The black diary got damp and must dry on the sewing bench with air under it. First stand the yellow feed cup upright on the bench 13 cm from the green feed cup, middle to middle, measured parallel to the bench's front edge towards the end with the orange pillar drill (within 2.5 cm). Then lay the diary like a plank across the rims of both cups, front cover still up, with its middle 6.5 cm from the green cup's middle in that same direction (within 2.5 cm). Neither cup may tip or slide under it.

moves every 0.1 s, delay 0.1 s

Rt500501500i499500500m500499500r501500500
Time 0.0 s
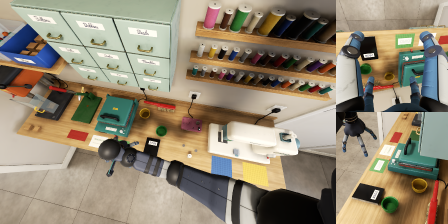C566 R439663263481598504449487585150t500414647i586500647m500586647r414500647e509627240

Rt500501499i498500500m500500499r505500501
Rt500501499m500499499r517500505
Rt500503500i497500500m500499500r517500505
Rt500504500i497500500m500497500r517500504
Rt500505500i496500500m500496500r518500502
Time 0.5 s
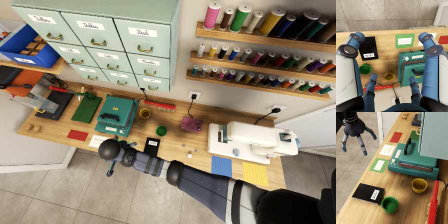C566 R439663263481598504449487585150t500417646i582500647m500584646r429500651e509627240

Rt500505500i496500500m500496500r518500502
Rt500506500i495500500m500495500r518500500
Ri495500500m500495500r517500499
Ri495500500m500495500r517500498
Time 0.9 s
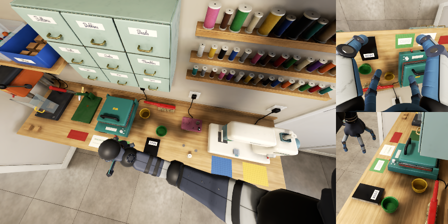C566 R439663263481598504449487585138t500424646i577500647m500578647r450500653e509627240

Ri494500500r517500497
Ri494500500r517500497
Ri494500499r516500495
Rr516500495
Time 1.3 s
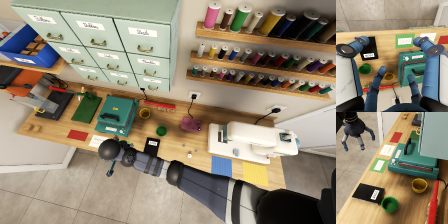C566 R439663263481598504449487585133t500425646i570500647m500574647r470500650e509627240

R500501503r516500494
R502506512502502501500r515500493
R504513527504506502500r515500492
R508522541505508503500t500499500r514500491
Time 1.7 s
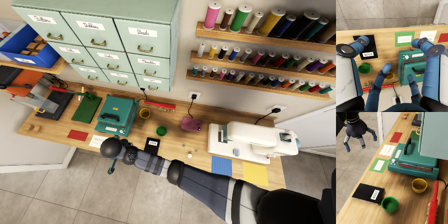C566 R440665267481598507451484586133t500425646i566500646m500574647r489500642e510627240

R513530552505510505500r513500491
R520537556504512507500r513500490
R525541553502512509500r512500489e529508514
R530544543499512511500r511500489e532509513
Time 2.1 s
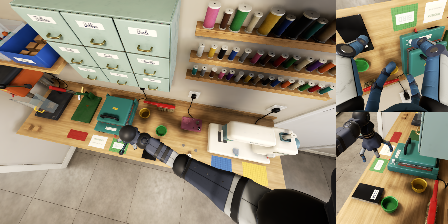C566 R446679290475595516467476591134t500424646i566500646m500574647r504500631e517630246

R533544529494512514500r510500488
R532541513490512515500r510500488
R528534501487511516500r509500487
R524526492486510516500r507500489
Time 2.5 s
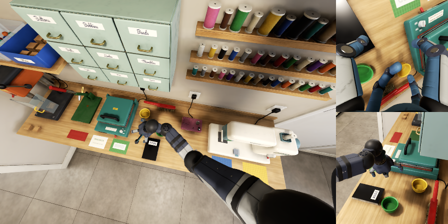C566 R459697300459590512488482598134t500424646i566500646m500574647r517500617e531633250

R519517488486508514500r504500491
R512510488489506511500r502500493
R506505492493504507500r500500494
R503502496497502503500r500500494
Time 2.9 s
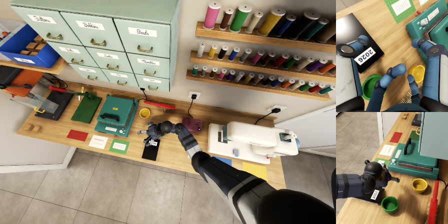C566 R466703295443582502502498600134t500424646i566500646m500574647r522500606e539635248

Rr500500495
Rr500500495
Rr499500495
Rr499500495
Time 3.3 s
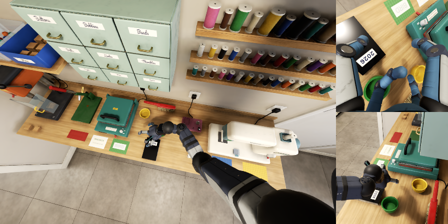C566 R466704294442582502503500600134t500424646i566500646m500574647r522500600e540635248

Rr499500495 B502502497
B505505491
B509510483
B514514475
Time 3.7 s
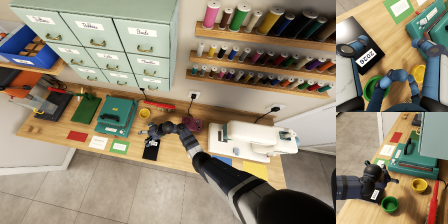C566 R466704295442582502503500600134t500424646i566500646m500574647r521500594e540635248

R499500499 B519518467
B523522460
B527526454
B530530447
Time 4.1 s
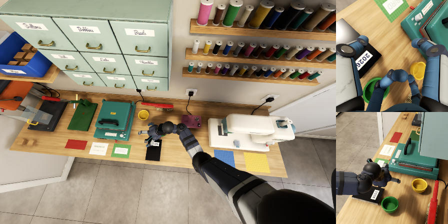C567 R465703295442582502503500600134t500424646i566500646m500574647r521500594e540635249

B534532441
B537535436
B540537432
B543539428
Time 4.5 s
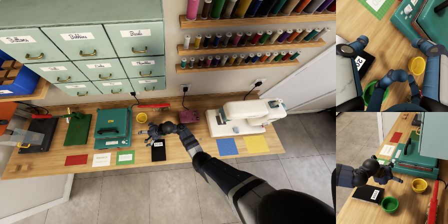C566 R463701290442581502504500600134t500424646i566500646m500574647r521500594e538633244

B545541424
B546542421
B547543419
B548544418
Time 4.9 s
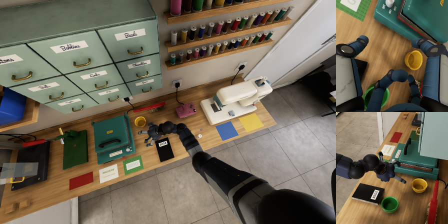C567 R464705293442582503504500600134t500424646i566500646m500574647r521500594e539637247

B549544418
B549544418
B548544419
B547543420
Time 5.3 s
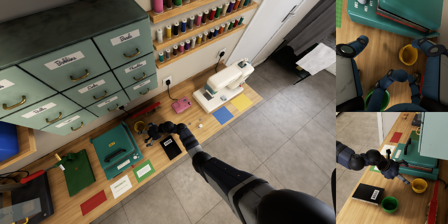C567 R465704291442581503505500600134t500424646i566500646m500574647r521500594e539636244

B545541423
B543539426
B541537430
B538535435
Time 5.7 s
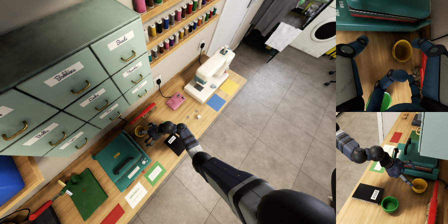C566 R465703296442582503505500600134t500424646i566500646m500574647r521500594e540634250

B535533440
B531530446
B527527452
B523523459
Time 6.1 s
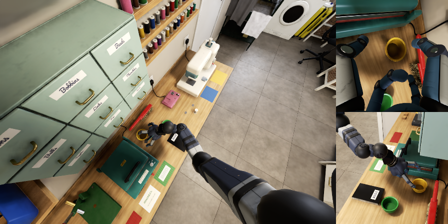C567 R462702294442582502503500600134t500424646i566500646m500574647r521500594e537634248

B520519466
B516515473
B511511480
B506507488
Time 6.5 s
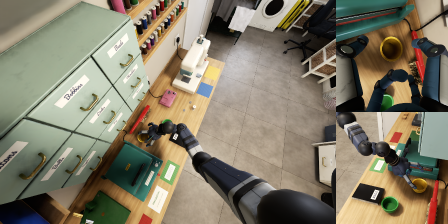C567 R461703295442582502502500600134t500424646i566500646m500574647r521500594e535635249

hold
hold
hold
hold
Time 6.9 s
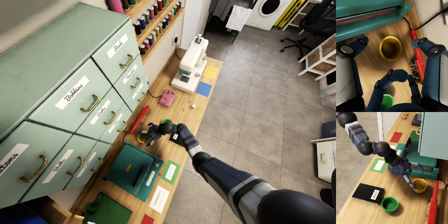C567 R464705294442582501501500600134t500424646i566500646m500574647r521500594e538636248

R499501500t500499500
R491506499t500498500
R482513498500499499500
R476522497500499498500
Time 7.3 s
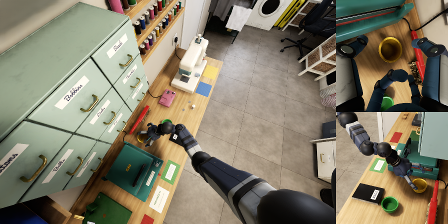C567 R461707293442582501501500600135t500423646i566500646m500574647r521500594e537636248

R475528498
R483529498500500499500
R493525500
R499518500
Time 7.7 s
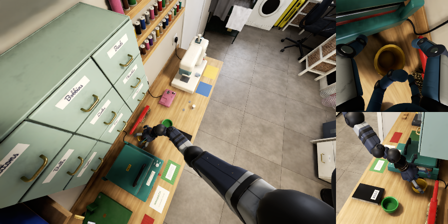C567 R453718292444583500500500600136t500422646i566500646m500574647r521500594e528633254

R500512500
hold
hold
hold
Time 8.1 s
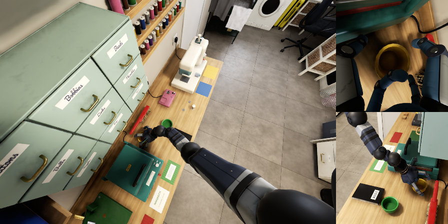C567 R452723292444583500500500600136t500422646i566500646m500574647r521500594e525630258

Rt500511502m500494501
Rt500515502m500492501
Rt500515502m500492501
Rt500515501m500492501
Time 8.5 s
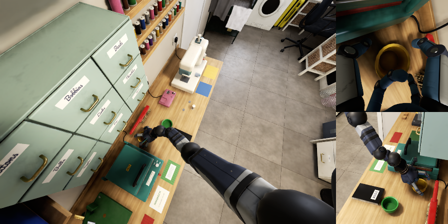C567 R452723292444583500500500600119t500434648i566500646m500569647r521500594e525630258

Rt500515500m500492501
Rt500514499m500492500
Rt500510498m500492500
Rt500507498m500492500
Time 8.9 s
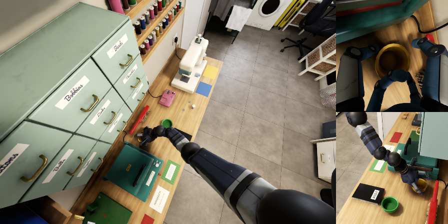C567 R452723292444583500500500600092t500451648i566500646m500560648r521500594e525630258

Rt500504499m500492500
Rm500492500
Rm500492499
Rt500503500m500492499
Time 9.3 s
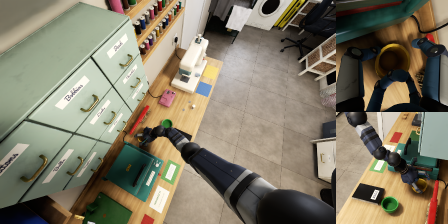C567 R452723292444583500500500600081t500455647i566500646m500552648r521500594e525630258

R500498500m500492499
R500487500500501500500t500506499m500492499
R502476500500503500500t500507499
R509474498500509500500t500509498
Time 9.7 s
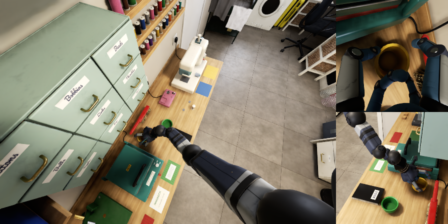C567 R453719292444583501502500600078t500456647i566500646m500550647r521500594e527632256

R516477497500515500500t500509498
R520486495500518500500
R520493496500519501500
R520498496500519501500
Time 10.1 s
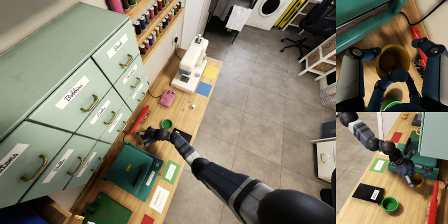C567 R460711292446583513524500597077t500458646i566500646m500551647r521500594e537638242

R521500496500519500500
R520500496501519500500
R520500496501519500500
R521500496500519500500
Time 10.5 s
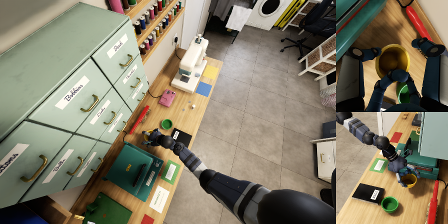C567 R469710290451583528551500586077t500458646i566500646m500551647r521500594e545640230

R523501497500518500500
R526506496501518499500
R526511496501517499500
R518519497500510500500
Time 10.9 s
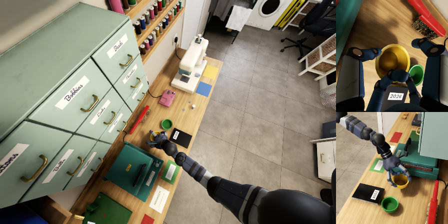C567 R480712289461583540572500569077t500458646i566500646m500551647r521500594e552640223

R509524499
R502516500
hold
hold
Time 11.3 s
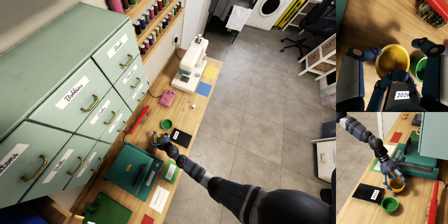C567 R483719288464583542576500565077t500458646i566500646m500551647r521500594e553640223

hold
R500504500
R501508500
R501509500
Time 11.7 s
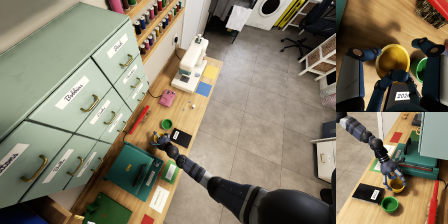C567 R483721288464583542576500565077t500458646i566500646m500551647r521500594e553640223

R501507500
hold
R500501500
hold
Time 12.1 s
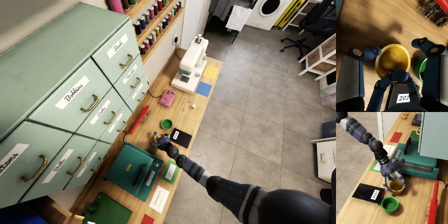C567 R484723288464583542576500565077t500458646i566500646m500551647r521500594e552640224

hold
Rt500489500m500508500
Rt500488501
Rt500488500m500508500
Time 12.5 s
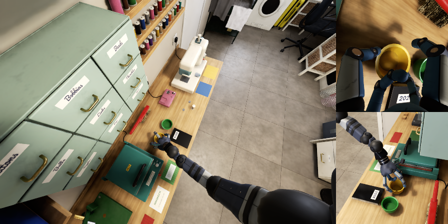C567 R484723288464583542576500565083t500454646i566500646m500553647r521500594e552640224

Rt500488500m500508500
Rt500488499m500508499
Rt500490499m500508499
Rt500493500m500508499
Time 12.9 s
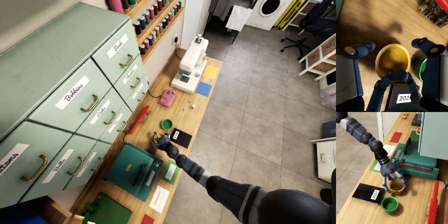C567 R484723288464583542576500565109t500438646i566500646m500563647r521500594e552640224

Rt500496500
Rt500497500m500504500
Rt500497500m500503500
Rm500503500
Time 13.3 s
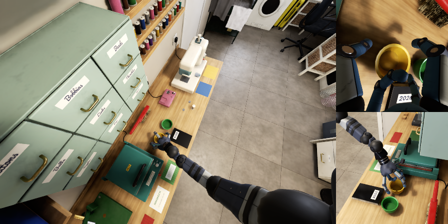C567 R484723288464583542576500565121t500433646i566500646m500570647r521500594e552640224

Rt500497500m500503500
R500498500t500497500m500503500
R500489500
R502478500t500498500
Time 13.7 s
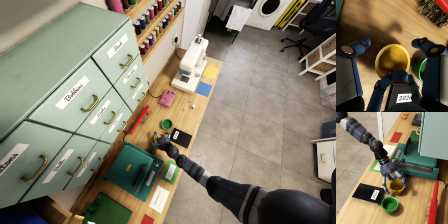C567 R484722288464583542576500565128t500429646i566500646m500573647r521500594e552640224

R509470500500498500500t500498500
R518469502500495500500t500498500
R530481504500493499500t500498500
R538495506500492499500t500498500
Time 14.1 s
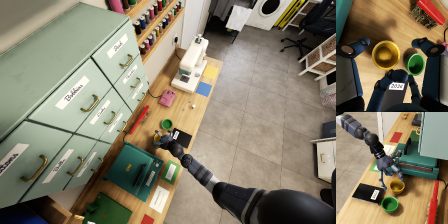C567 R489710289462583540573500569131t500427646i566500646m500574647r521500594e557639218

R541502505500491500500t500498500
R541503505500491500500t500498500
R541503505499491500500t500498500
R543503506499491500500t500498500
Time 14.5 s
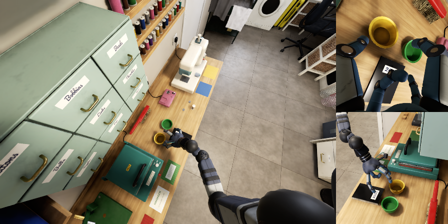C567 R507710291457583535563500578133t500424646i566500646m500574647r521500594e551638210

R542503505500492499500t500498500
R533503503500495499500
R522502502499497500500
R513501502
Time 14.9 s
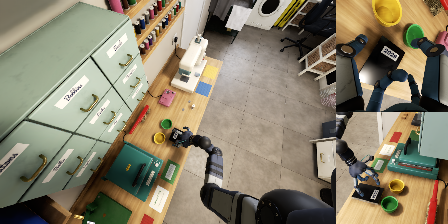C567 R522711292454583531555499584135t500422646i566500646m500574647r521500594e545639217

R506501502
hold
hold
hold
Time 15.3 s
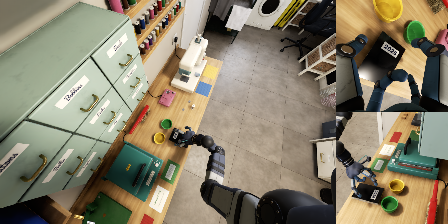C567 R525712293454583530554500584136t500422646i566500646m500574647r521500594e545640220

R502513498499496499500t500501500
R503526495499491498500
R503532496499491498500
R502532497499494498500
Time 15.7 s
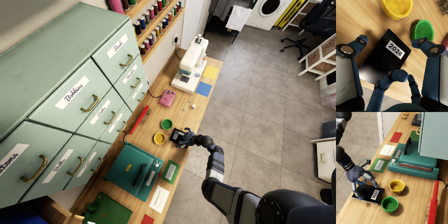C567 R525719291453584525547500588135t500423646i566500646m500574647r521500594e547640222

R501525499
R500515499
R500507500500500500500
R500502500
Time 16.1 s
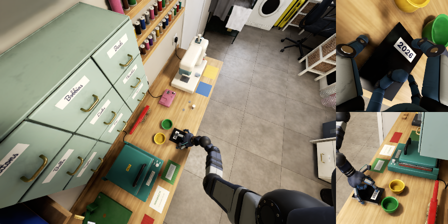C567 R526729291453585523543500590134t500423646i566500646m500574647r521500594e549640226

hold
hold
Rt500517502m500487502
hold
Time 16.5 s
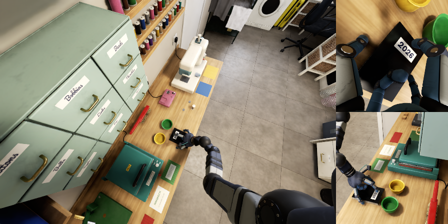C567 R526729291453585523543500590134t500424646i566500646m500574647r521500594e549640226

Rt500515500m500487501
Rt500510499m500487501
Rm499487500
Rt500508498m499487500
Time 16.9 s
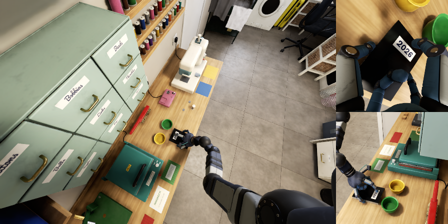C567 R526729291453585523543500590106t500441647i566500646m501564648r521500594e549640226

Rt500511497
Rt500514497
Rt500516497
Rt500518499
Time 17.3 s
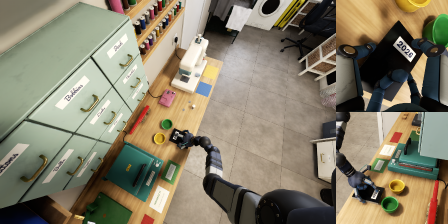C567 R526729290453585523543500590105t500444645i566500646m501564648r521500594e549640226

Rt500516500
Rt500512502
hold
hold
